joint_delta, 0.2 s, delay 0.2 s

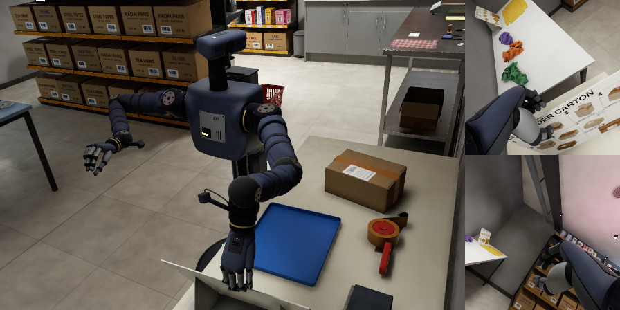R joints 43 82 -59 137 146 41 -72, 524 -239 1094, 84 23 -50, 48 13 87, 18, tips 16 30 124, 24 63 126, 6 63 125, -10 40 66, -21 39 60. L joints 82 42 -41 47 52 -97 5, 649 469 1065, -30 -7 -95, -93 -17 31, 40, tips 15 -20 124, 21 -74 125, 4 -74 125, -13 -75 122, -28 -77 109. Torso joints 679. Base. Camera 1188 896 1786, -69 -53 -49, -56 82 -9

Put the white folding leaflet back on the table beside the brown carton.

R500500500501501500498501t500500500m500499499r500500500l500500500 L483509504525503500511501t500500500i500500500m500500500r500500500l500500500 B500500500
